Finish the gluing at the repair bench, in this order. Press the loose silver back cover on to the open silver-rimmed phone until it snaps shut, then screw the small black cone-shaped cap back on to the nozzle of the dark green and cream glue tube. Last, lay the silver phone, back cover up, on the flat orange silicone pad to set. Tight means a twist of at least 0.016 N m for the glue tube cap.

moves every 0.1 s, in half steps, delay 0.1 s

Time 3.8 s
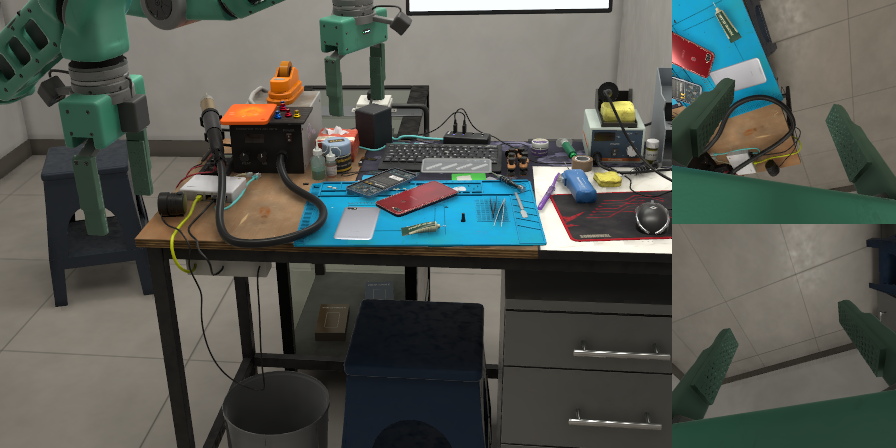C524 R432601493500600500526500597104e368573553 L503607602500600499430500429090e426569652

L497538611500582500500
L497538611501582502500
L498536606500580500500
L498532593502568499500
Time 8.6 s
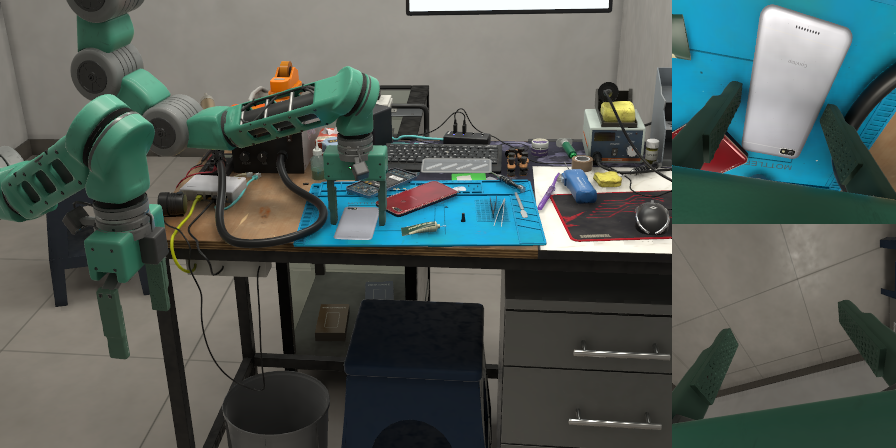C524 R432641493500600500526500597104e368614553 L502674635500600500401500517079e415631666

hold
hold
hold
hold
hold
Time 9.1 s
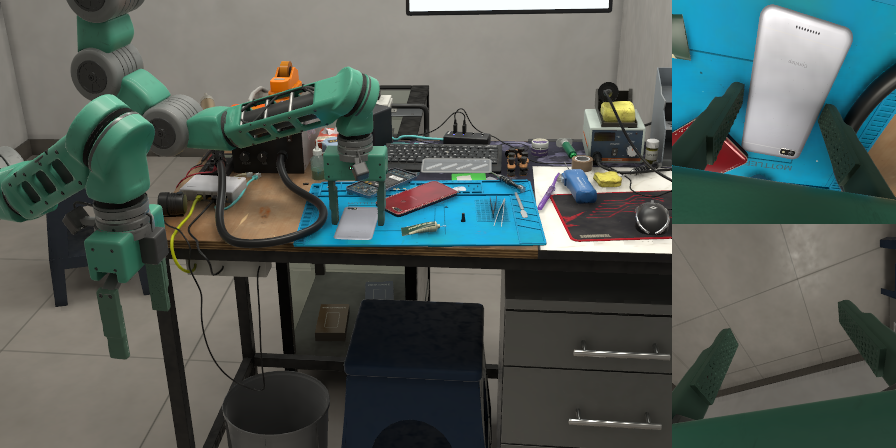C524 R432641493500600500526500597104e368614553 L501674635500600500401500517072e415631666

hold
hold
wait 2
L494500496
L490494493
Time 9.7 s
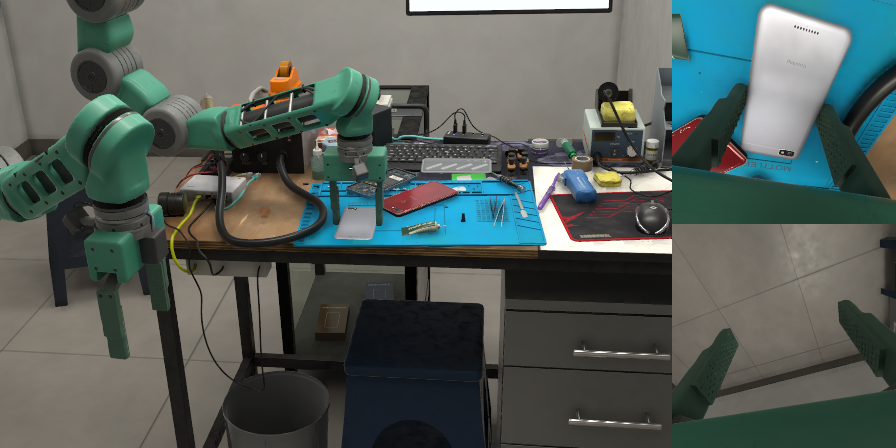C524 R432641493500600500526500597104e368614553 L501674635500600500401500516070e415631666

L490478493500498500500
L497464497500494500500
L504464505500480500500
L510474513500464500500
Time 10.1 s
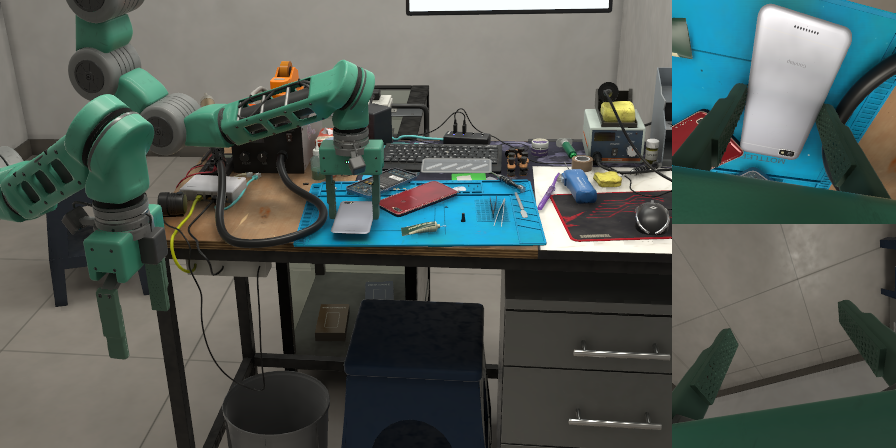C524 R432641493500600500526500597104e368614553 L500670634500600500401500514070e414630666

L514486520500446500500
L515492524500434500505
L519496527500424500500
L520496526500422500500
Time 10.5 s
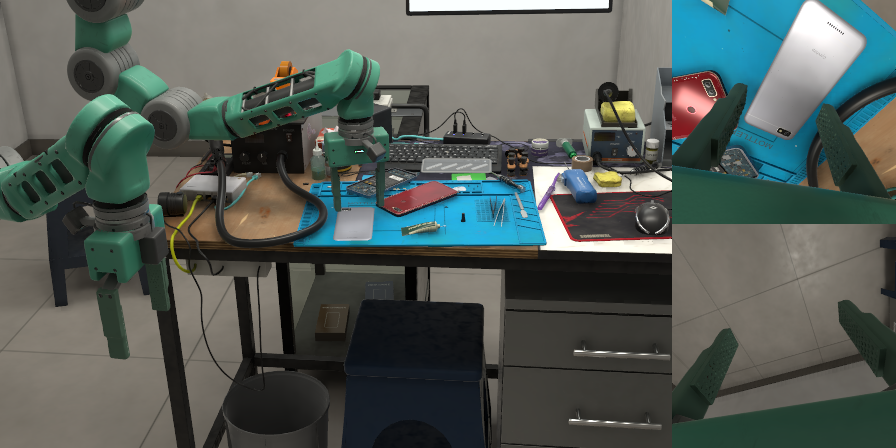C524 R432641493500600500526500597104e368614553 L503667639500600500405500468070e416627667

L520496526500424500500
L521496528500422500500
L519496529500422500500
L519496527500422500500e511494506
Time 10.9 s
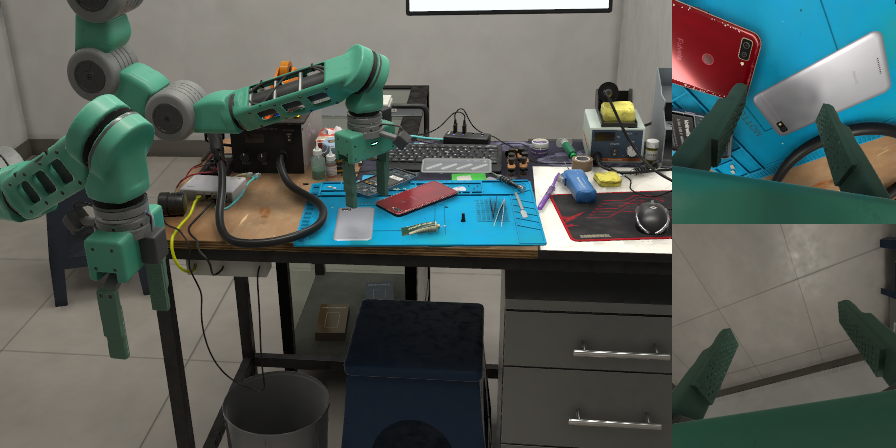C524 R432641493500600500526500597104e368614553 L507666643500600500430500429070e418624668

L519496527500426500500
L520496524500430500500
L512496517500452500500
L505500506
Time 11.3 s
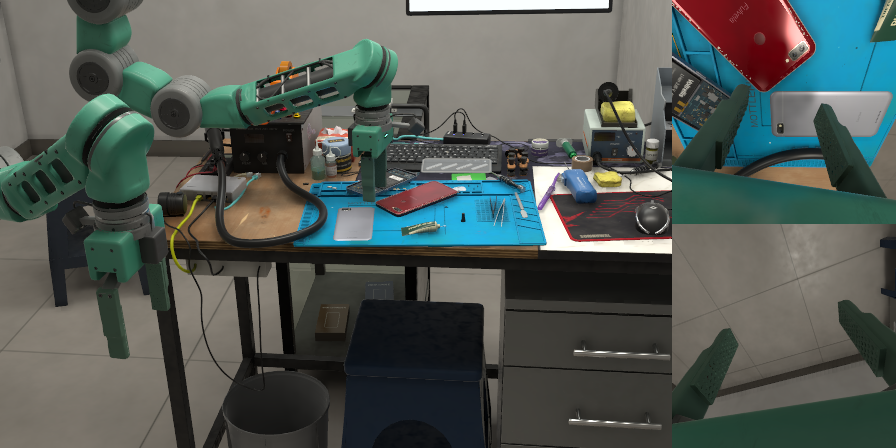C524 R432641493500600500526500597104e368614553 L511665648500600500472500404065e420622668

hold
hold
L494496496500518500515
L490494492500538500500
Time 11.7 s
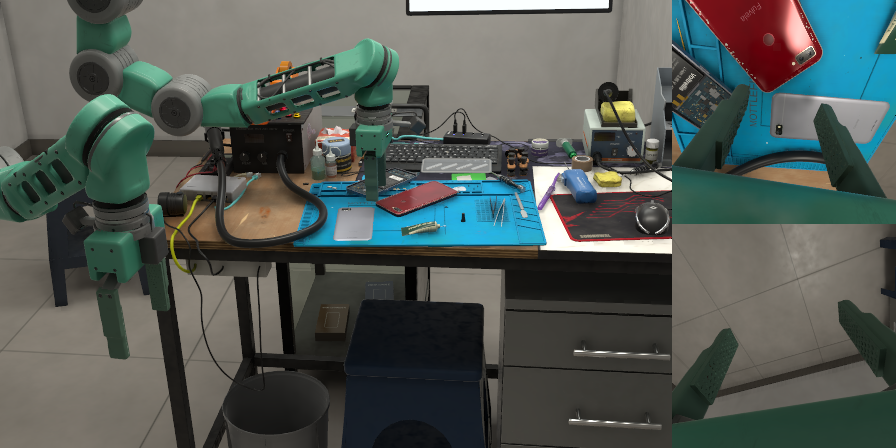C524 R432641493500600500526500597104e368614553 L511665649500600500473500404065e420622669

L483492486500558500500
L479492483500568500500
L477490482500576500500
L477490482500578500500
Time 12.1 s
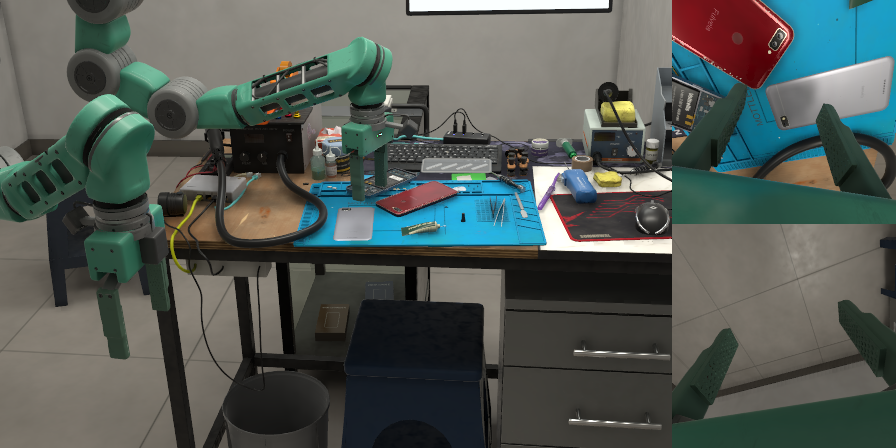C524 R432641493500600500526500597104e368614553 L507664646500600500440500420074e419623668

L477492482500580500500
L477490482500580500500
L477490484500578500500
L477492484500572500500
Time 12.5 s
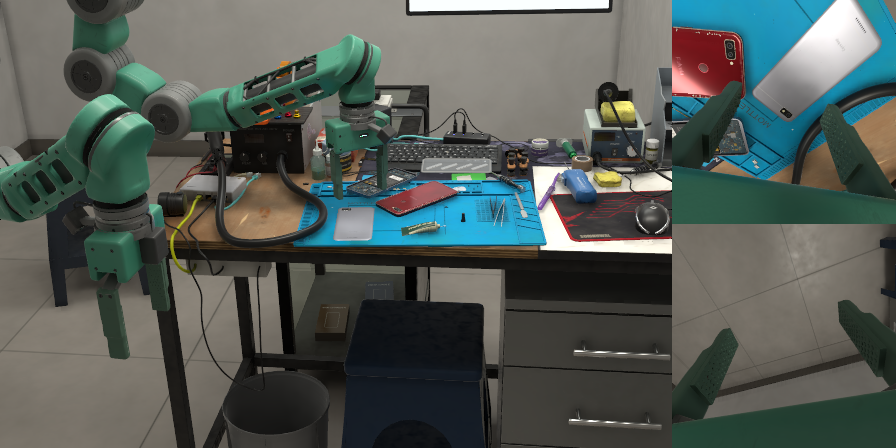C524 R432641493500600500526500597104e368614553 L502661642500600500405500470080e415625668

L481494487500562500500e490512498
L486494489500550500500e495510498
L493496494501528502500e497506499
hold
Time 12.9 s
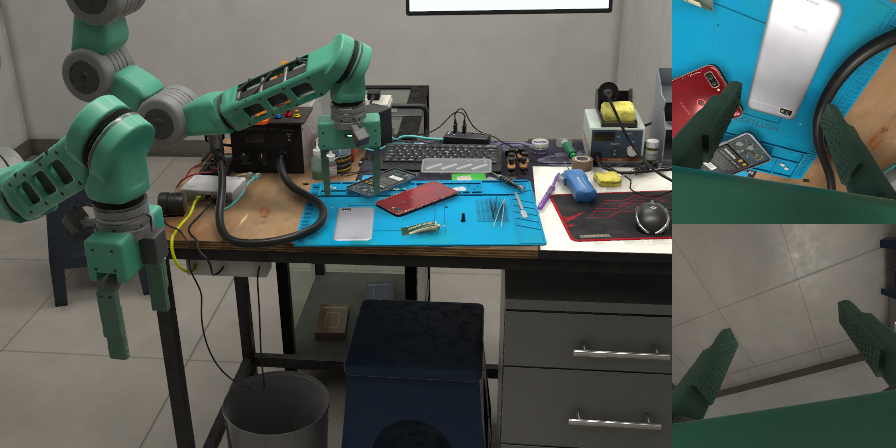C524 R432642493500600500526500597104e368615553 L499660640500600500400500504080e414627668

L499500498500502500500
L500502500500500500500
hold
L500500500
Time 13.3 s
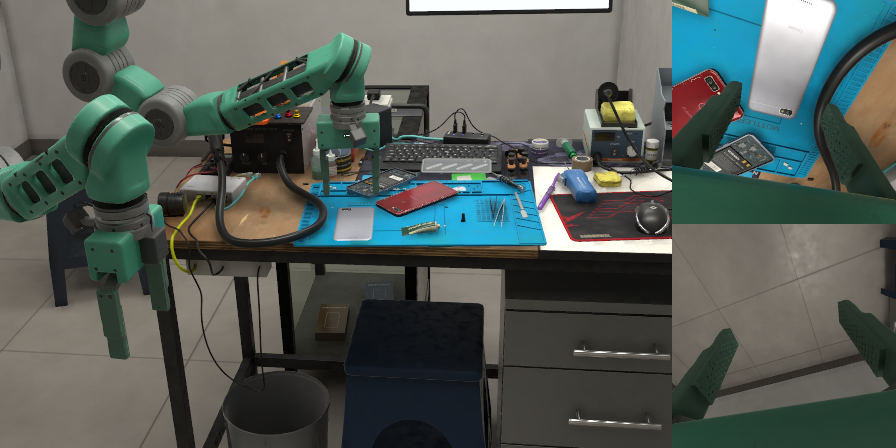C524 R432641493500600500526500597104e368614553 L499660640500600500400500506080e414627668

hold
L499508494500500500496
L502524484500502500500
L505536476500504500500
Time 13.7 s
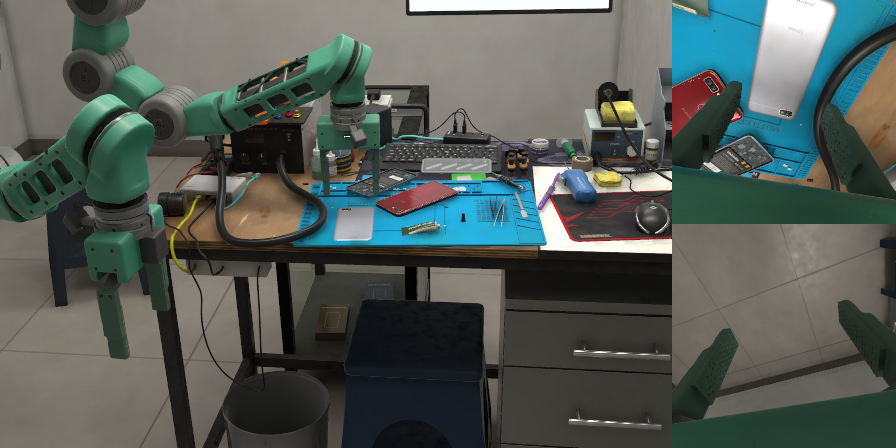C524 R432641493500600500526500597104e368614553 L499661639500600500400500505080e414627668

L505540476
L503540483500502500500
L502536490
R500500500 L500534496
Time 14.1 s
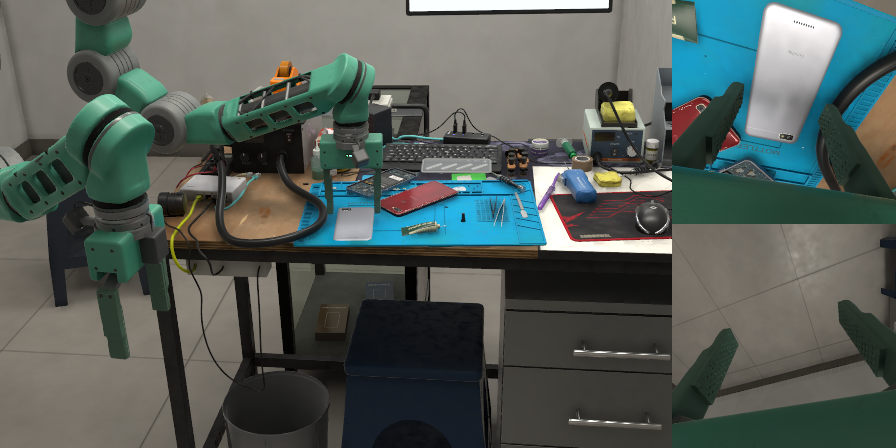C524 R432641493500600500526500597104e368614553 L500669635499600500400499507076e414629666

L499530498
L500524500
hold
L500504500500500500489
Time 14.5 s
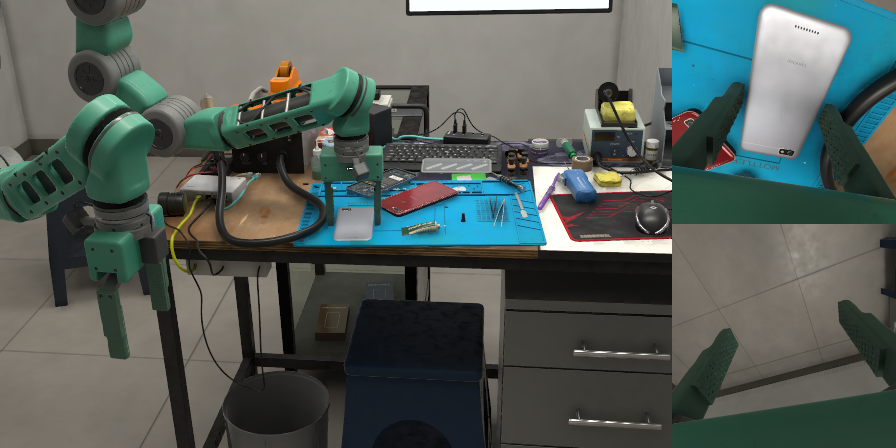C524 R432641493500600500526500597104e368614553 L500674634500600500400500508075e414631667

hold
hold
hold
R500500500 L498504501500500500500
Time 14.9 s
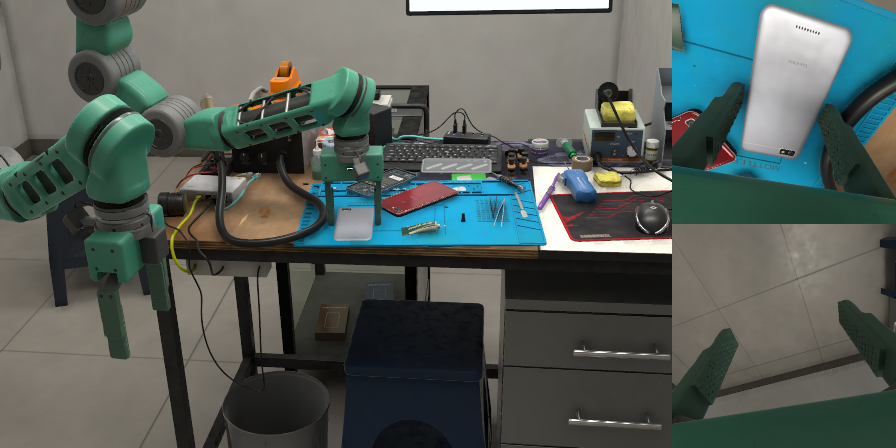C524 R432641493500600500526500597104e368614553 L500674634500600500400500508075e413631667

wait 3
L500502500500500500494
hold
hold
L500484500
L501468502500498500500
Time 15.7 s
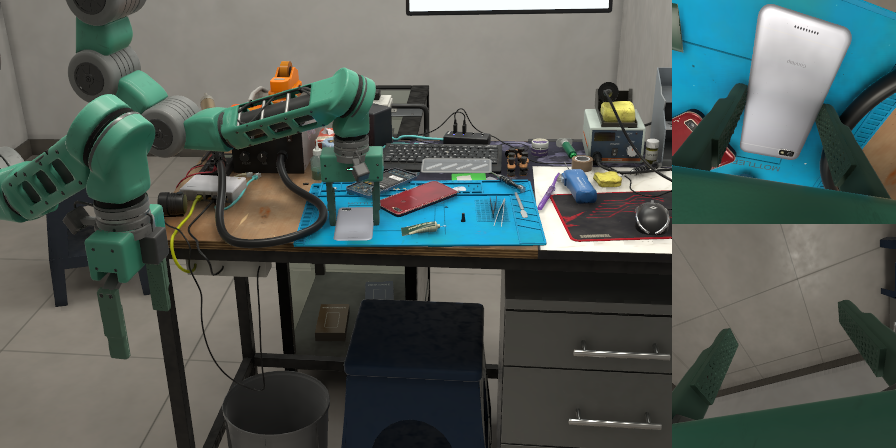C524 R432641493500600500526500597104e368614553 L500674634500600500400500508070e413632667

L504458505500486500500
L509468509500470500500
L514480516500452500500
L516490521500440500500
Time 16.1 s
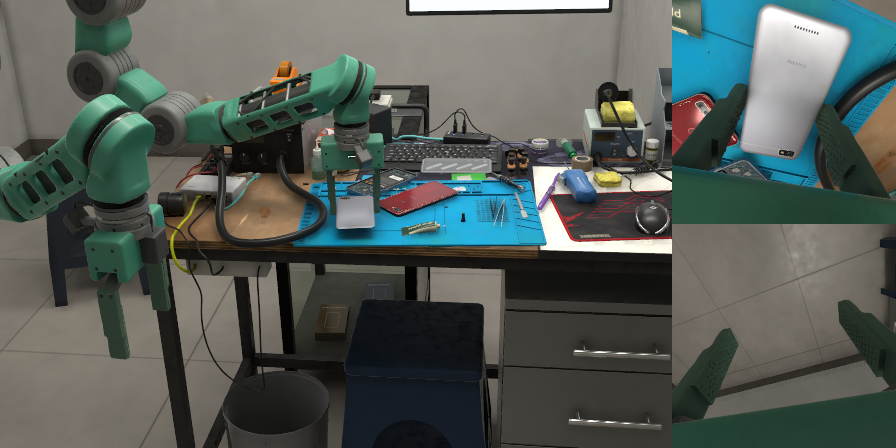C524 R432641493500600500526500597104e368614553 L501667636500600500400500494070e415628667

L519494527500430500500
L521494528500426500500
Re500498500 L521496528500424500500e512492503
L520494526500424500500e511492504
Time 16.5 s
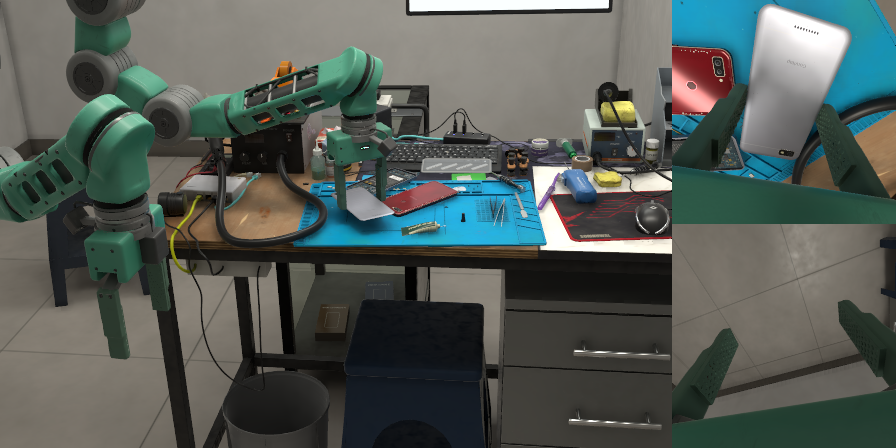C524 R432641493500600500526500597104e368614553 L505666641500600500414500448070e417625667

L520496526500424500500e511490504
L520496526502424499500e512488503
L520496526502426499500
L518498525500430500500
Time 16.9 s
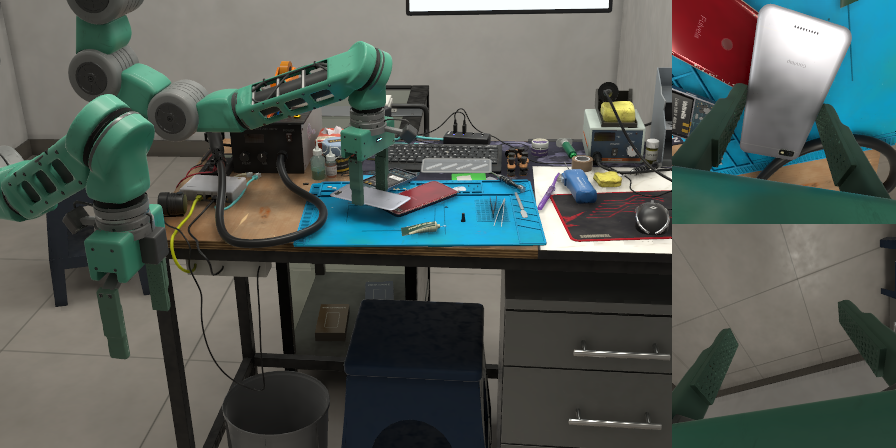C524 R432641493500600500526500597104e368614553 L508665645500600500446500416070e419624668

L516496521499442498500
L512496517499456498500
L508498507500474500500
hold
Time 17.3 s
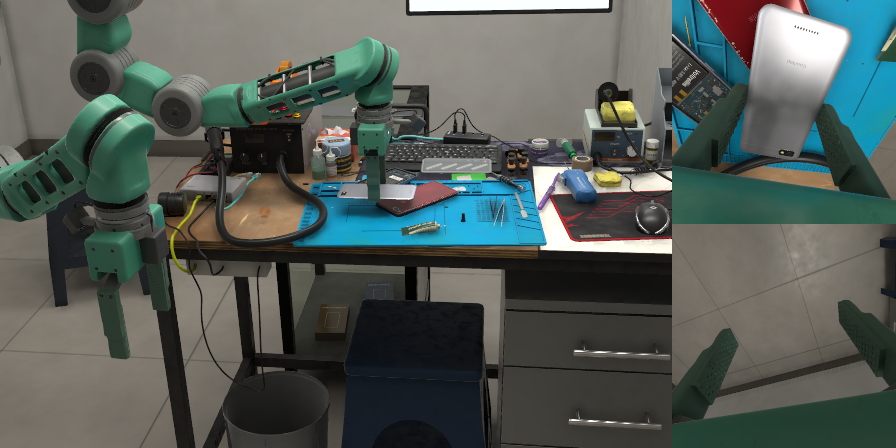C524 R432641493500600500526500597104e368614553 L512665650500600500485500401070e421622669

hold
hold
hold
hold
L503502521500484500500
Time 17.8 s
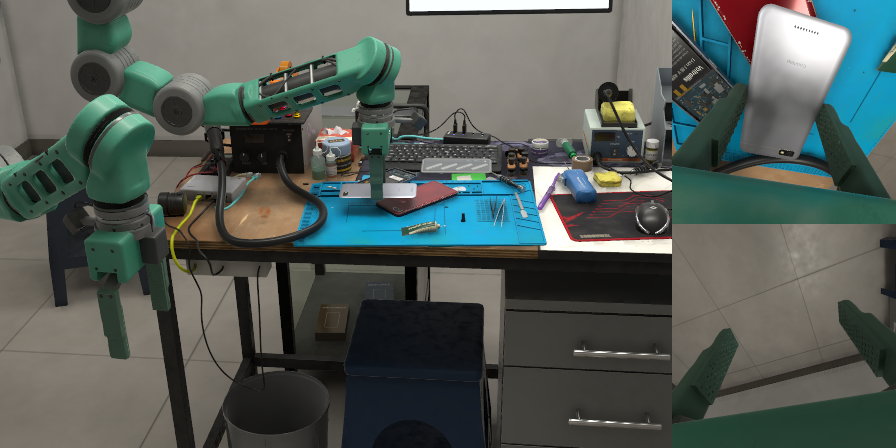C524 R432641493500600500526500597104e368614553 L512665650500600500489500401070e421621669

L504506542500464500500
L505510566500446500500
L507510578500438500500
L508510582500434500500
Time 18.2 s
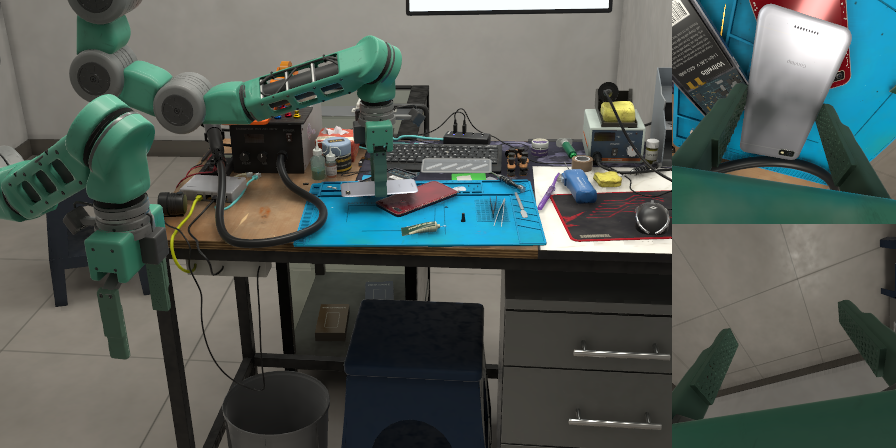C524 R432641493500600500526500597104e368614553 L513666657500600500510500401070e421621671

L510510581500432500500
L510512575500436500500
L507510565502446499500
L505510546502464499500
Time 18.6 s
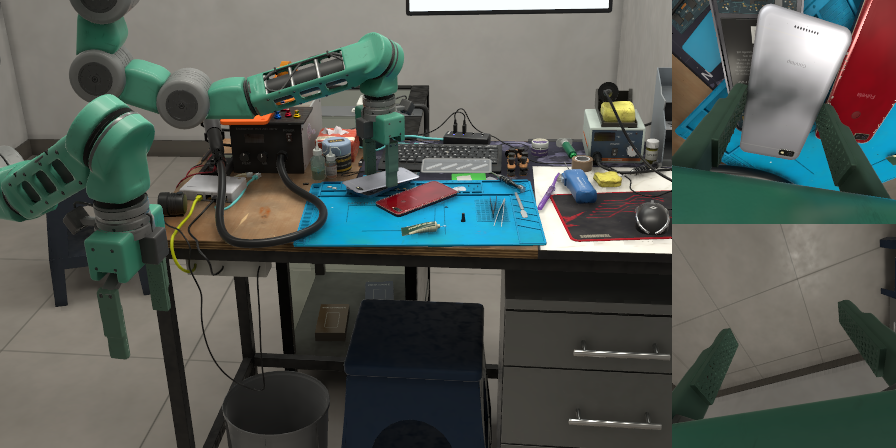C524 R432641493500600500526500597104e368614553 L514668673500600499553500415070e421620675

L503512525500480500500
L500516511500490500500
L499516503
L500512500
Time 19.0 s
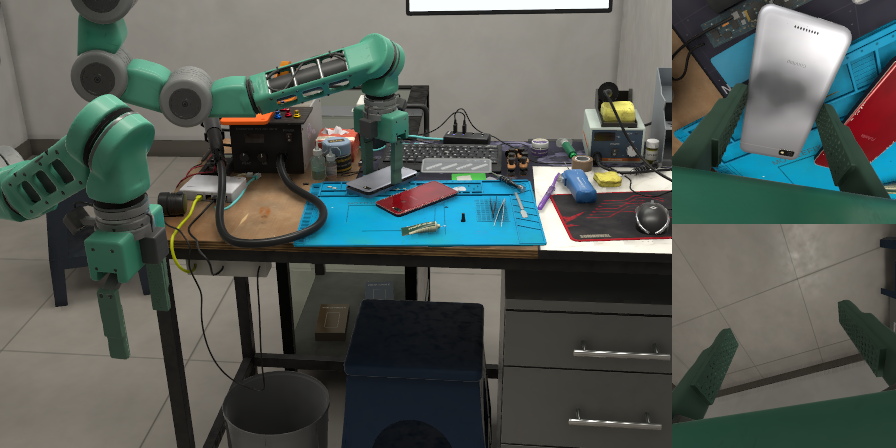C524 R432641493500600500526500597104e368614553 L515671680500600500568500427070e421620676

hold
hold
hold
hold
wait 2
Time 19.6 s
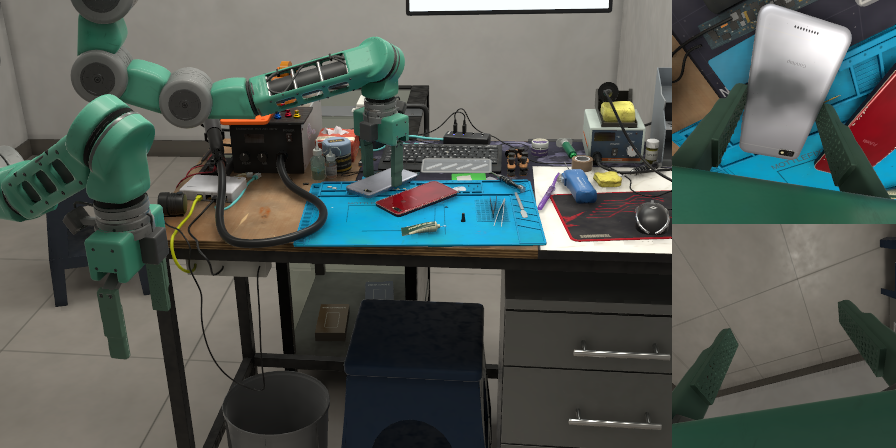C524 R432641493500600500526500597104e368614553 L515672680500600500568500427070e421620676

L500502500500500500510
L500502500500500500507
hold
hold
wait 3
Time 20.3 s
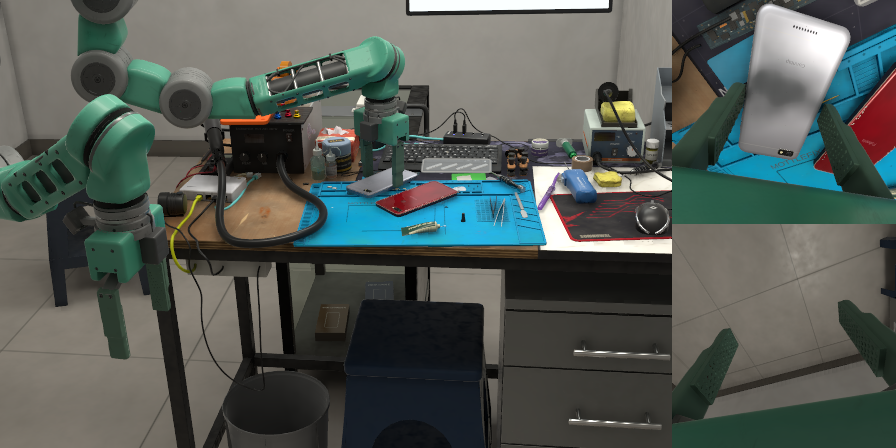C524 R432641493500600500526500597104e368614553 L515672679500600500568500427077e422620676

hold
L500496500e500504500
L500490500e502502499
L500488500500500500468e502500499
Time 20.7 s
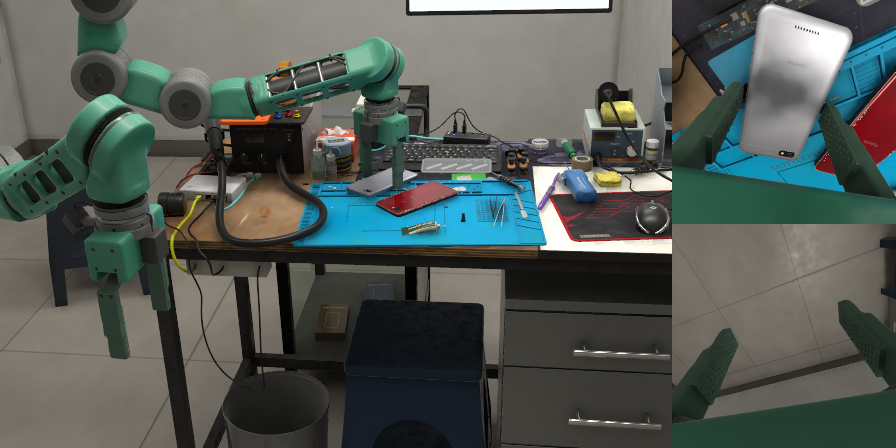C524 R432641493500600500526500597104e368614553 L515672680500600500568500427077e421621676

L500490500e502498499
hold
hold
hold
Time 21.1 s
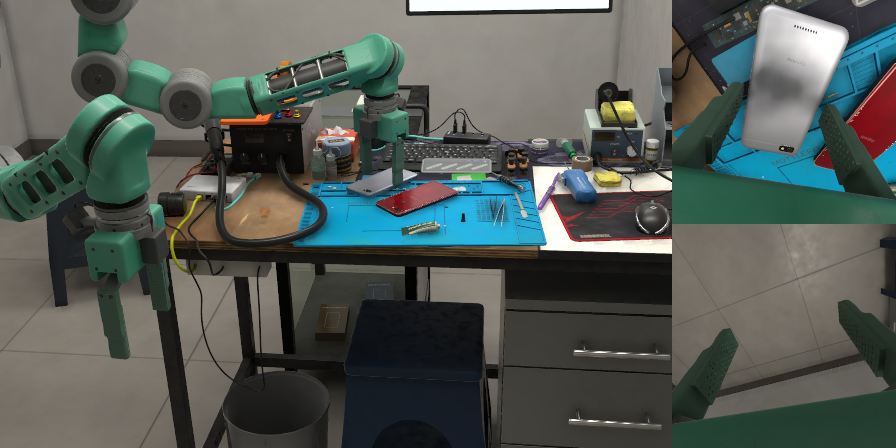C524 R432641493500600500526500597104e368614553 L515670680500600500568500427076e422621676

hold
hold
hold
hold
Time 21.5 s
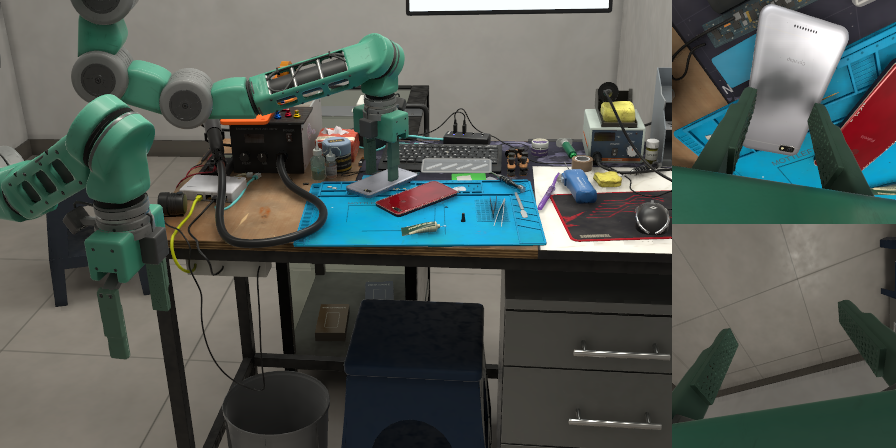C524 R432641493500600500526500597104e368614553 L515670680500600500568500427047e422621676

hold
L500506500
L499516498
L499524498
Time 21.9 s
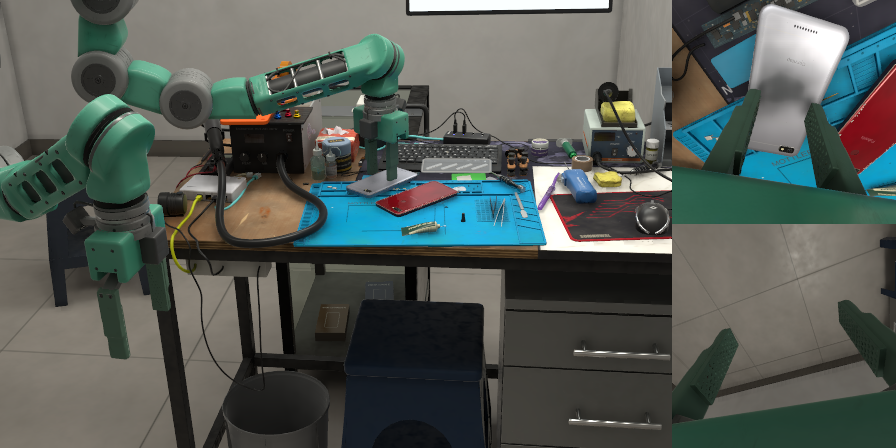C524 R432641493500600500526500597104e368614553 L515671679500600500568500427045e421621676

L499524498
L497526499
L497534499
L497538499
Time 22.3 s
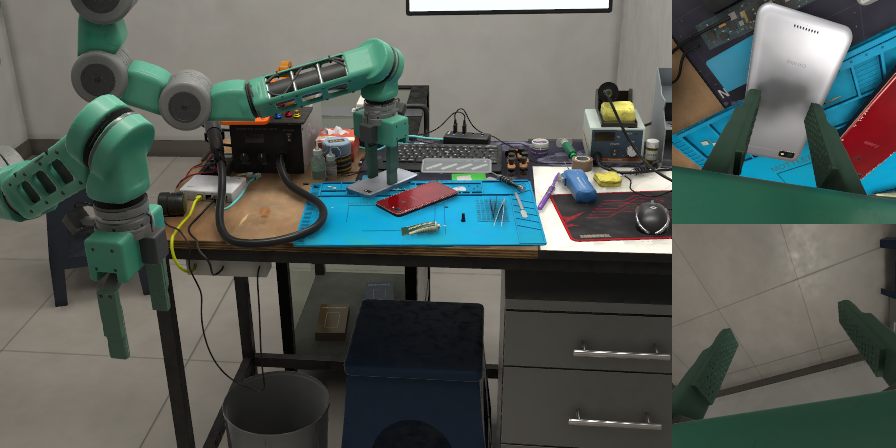C524 R432641493500600500526500597104e368614553 L515673679501600500568500427044e421622676

hold
hold
R524504529500482500460 L497512499
R546508558500464500460 L500490496500500500490
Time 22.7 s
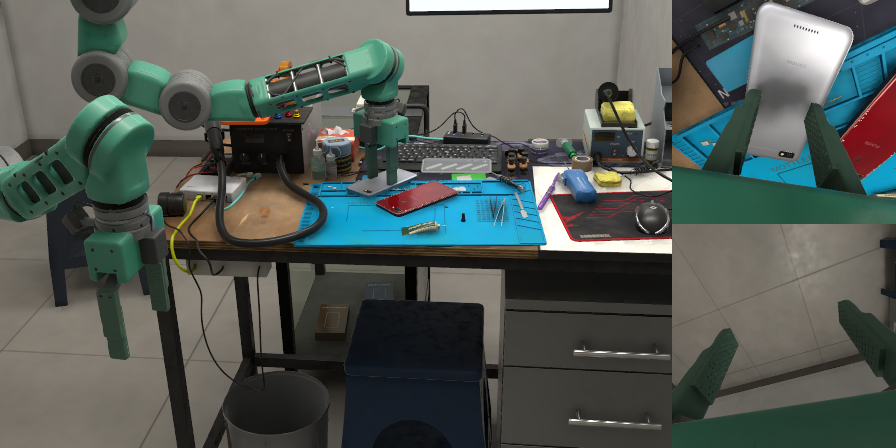C524 R433642495500600500523500597104e368614554 L515673679500600500568500427044e422621676

R562512584500452500460 L511470482500496500490
R564512588500448500500 L527458463499492498480
R568514592500444500460 L549468438500486500500
R569514590502446499460 L562488419500480500500
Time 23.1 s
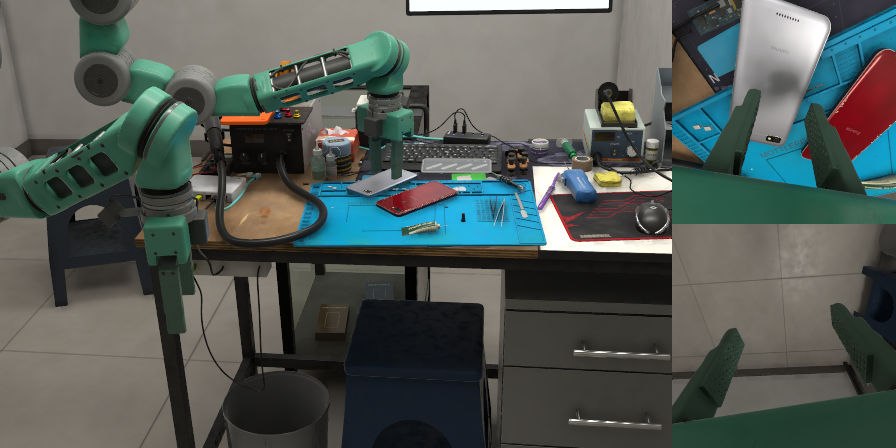C524 R444644510500600499492501600084e369616555 L518667675500600500571500429045e424619675

R567516590502446499460 L568498408500478500500
R566516589502446499467 L567502406499478498500
R566516593502446499500 L569502405499478498500
R567516590500446500500e532496508 L569502405499478498500
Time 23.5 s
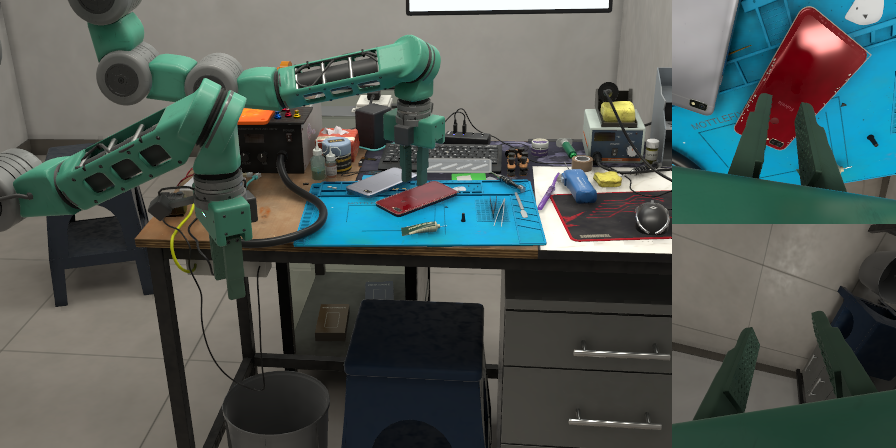C524 R457647528500600500456500590049e373617556 L531667657499600500580500440025e437612670

R567516590500446500500e520492504 L571500404500476500500e574454455
R567514590502446499500e519488507 L568500408500478500500e574446455
R567514590502446499500 L560502418499480498500
R569512590502446499500 L549500434499484498500
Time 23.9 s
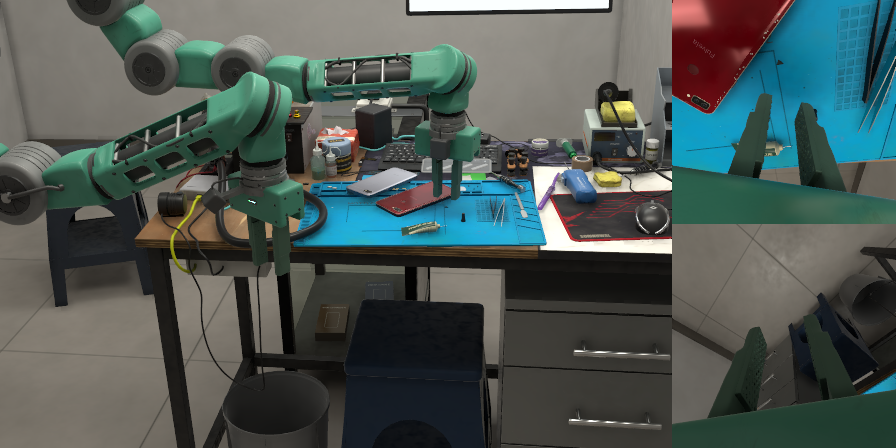C524 R470650546500600500426500567038e380615558 L545667638499600500588501453025e452603661

R567516590500446500500 L531502462499490498500
R565516591502446499500
R566516593502446499500 L500502500
R565516591502446499500
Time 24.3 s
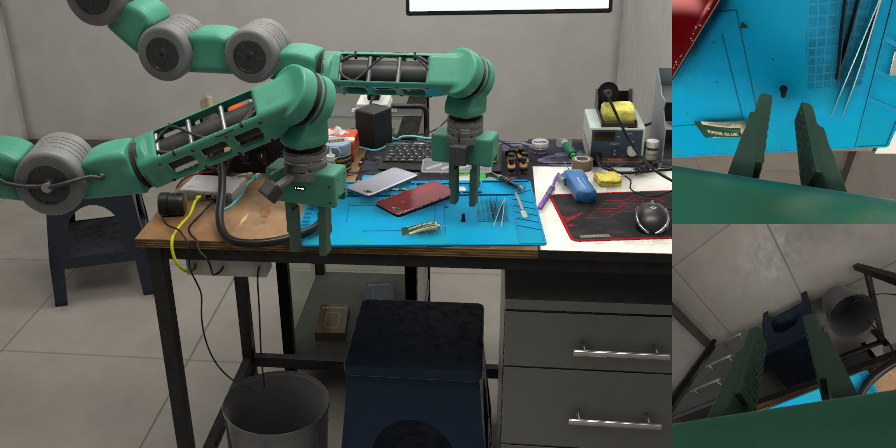C524 R485654566499600500405499531038e394613563 L550668631500600500591500459025e459594656

R569516590499446498500
R568514588501446497500
R565514585501450497500
R554512572502456499500
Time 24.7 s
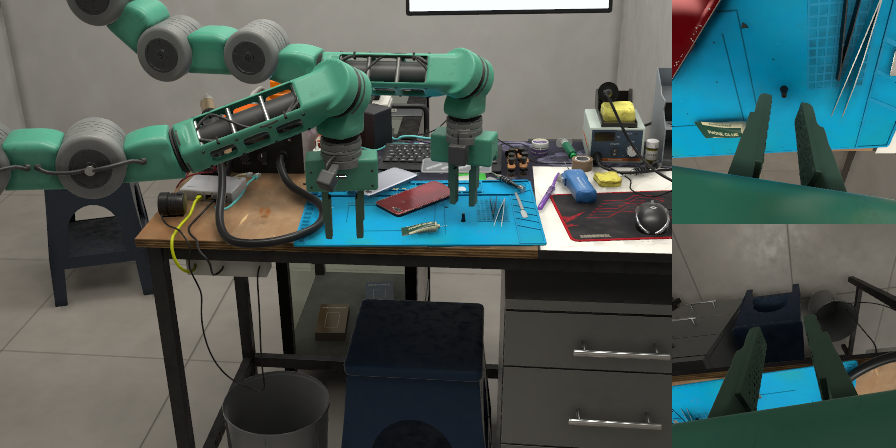C524 R497656582500600500400500498038e404610568 L550667631500600500591500459025e459595656

R534508546500472500500
hold
hold
hold
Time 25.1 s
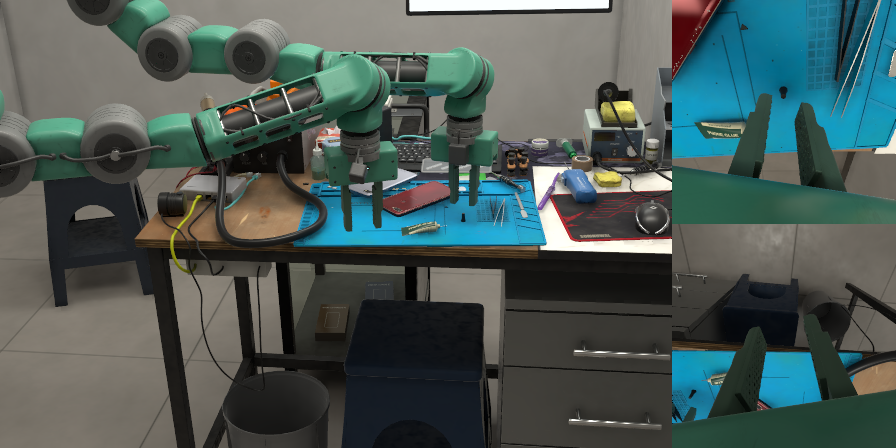C524 R503658590499600500402499482038e411606572 L550667631500600500591500459025e459595656

R501500497
L503502501
L501514502
L501528502
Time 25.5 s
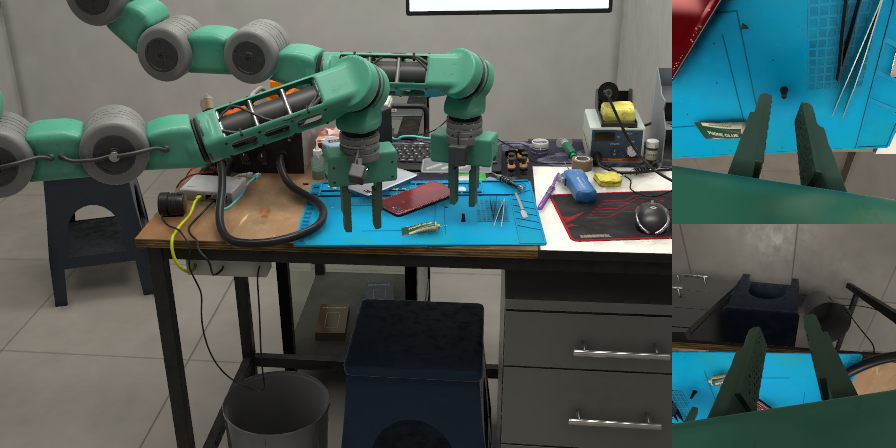C524 R503658590500600500402500482038e411607572 L550668631500600500591500459025e459595656

L499534503
L501530502
L501526502
L501524502
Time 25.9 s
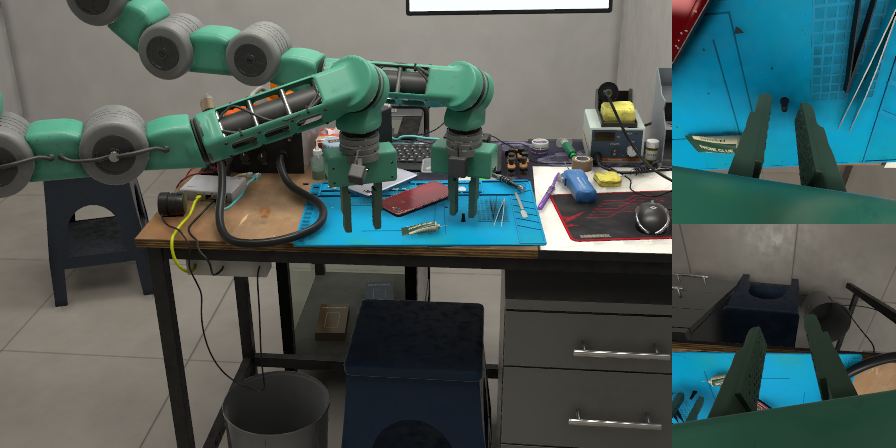C524 R503658590500600500402500482038e411607572 L550674632500600500591500459025e460596656

L500516500
hold
hold
L500500500502500499476
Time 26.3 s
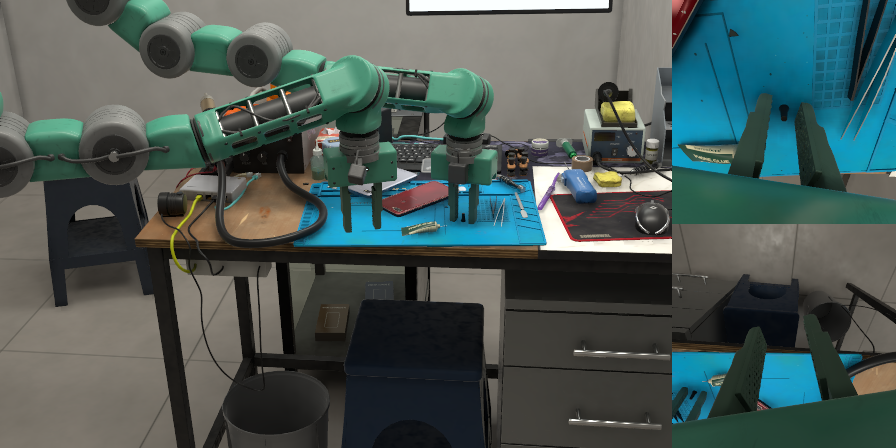C524 R503658590500600500402500482038e411607572 L550676632500600500591500459024e461596656

hold
L500500500500500500500
hold
hold
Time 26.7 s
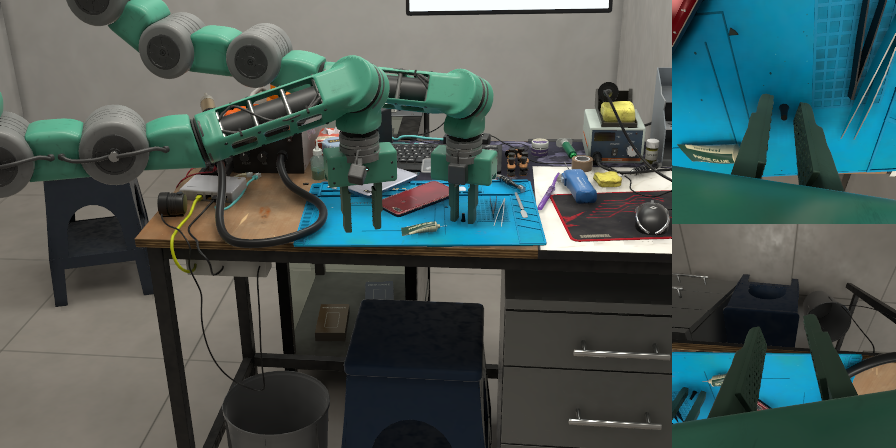C524 R503658590500600500402500482038e411607572 L550676632500600500591500459019e460596656

hold
hold
hold
hold
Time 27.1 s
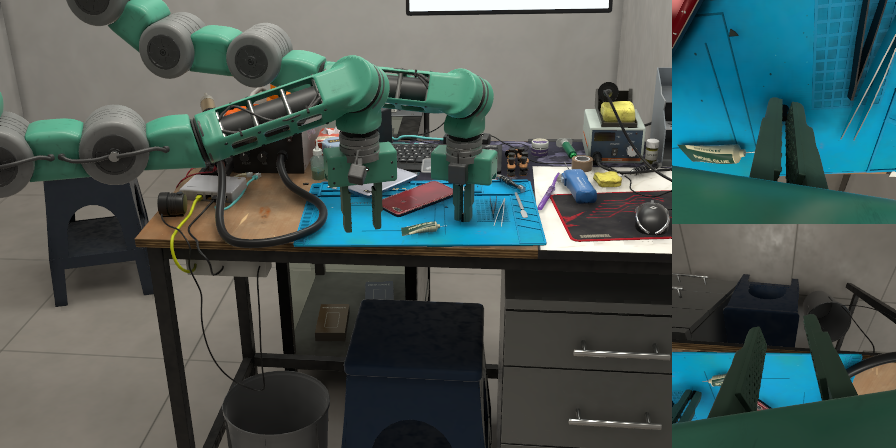C524 R503658590500600500402500482038e411607572 L550676632500600500591500459007e460596656

hold
L500476500
R501500502500498500500 L499448503500498500500
R510502513500484500500 L497416512500490500500
